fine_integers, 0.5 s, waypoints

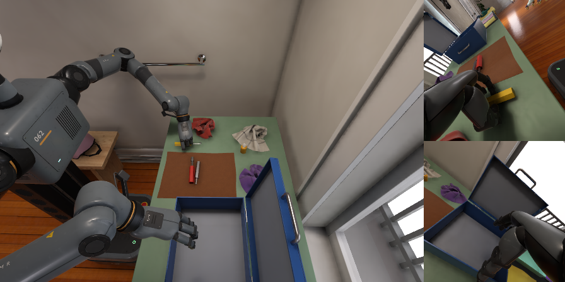R 538 -279 259, 0 0 -100, 100 0 0, 96, tips 17 -13 122, 29 106 123, 6 107 125, -18 107 121. L 479 226 -1, 1 0 -100, -29 96 0, 7, tips 17 -29 107, 25 -61 109, 6 -45 63, -14 -43 56. Base. Camera 666 -450 825, -5 65 -76, 100 5 -2
53813,-27880,25937,-22212,-22215,-2,9600,1684,-1271,12193,2906,10597,12349,560,10700,12461,-1797,10679,12108,47893,22573,-96,-4567,31001,59,737,1712,-2905,10689,2523,-6098,10851,560,-4487,6315,-1354,-4263,5641,0,0,0

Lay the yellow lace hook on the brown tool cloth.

53833,-27880,25925,-22210,-22215,1,9600,1682,-1266,12195,2905,10593,12350,560,10697,12462,-1797,10676,12109,47899,22584,957,-4560,31007,56,0,1833,-3526,10476,2527,-5474,10564,560,-4489,6305,-1343,-4267,5632,-4,0,1
